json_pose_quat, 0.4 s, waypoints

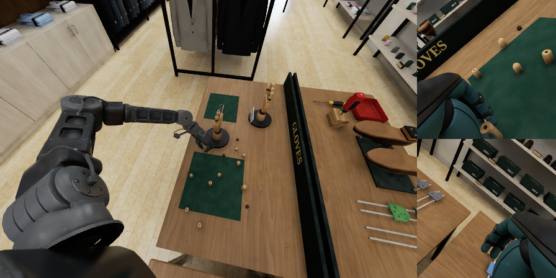R 422 -458 1123, 0 1 -100, 76 -65 0, 56, tips 15 11 124, 24 82 125, 6 82 125, -10 41 66. L 440 408 798, 1 -1 -100, -55 84 -1, 9, tips 15 -35 124, 24 -59 126, 6 -59 125, -10 -41 58. Base. Head 53 56. Camera 203 57 1522, 34 45 -83, 80 -60 0
{"right": {"position": [0.422, -0.458, 1.123], "rotation": [0.004, -0.909, -0.418, -0.004], "gripper": 0.056, "thumb": [0.015, 0.011, 0.124], "index": [0.024, 0.082, 0.125], "middle": [0.006, 0.082, 0.125], "ring": [-0.010, 0.041, 0.066]}, "left": {"position": [0.440, 0.408, 0.798], "rotation": [0.003, -0.286, 0.958, -0.006], "gripper": 0.009, "thumb": [0.015, -0.035, 0.124], "index": [0.024, -0.059, 0.126], "middle": [0.006, -0.059, 0.125], "ring": [-0.010, -0.041, 0.058]}, "base": [0.000, 0.000, 0.000], "head": [0.926, 0.979]}

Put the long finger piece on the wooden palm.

{"left": {"position": [0.453, 0.414, 0.888], "rotation": [0.007, -0.316, 0.949, -0.010], "gripper": 0.000, "thumb": [0.017, -0.047, 0.120], "index": [0.022, -0.052, 0.124], "middle": [0.006, -0.054, 0.123], "ring": [-0.010, -0.042, 0.057]}}
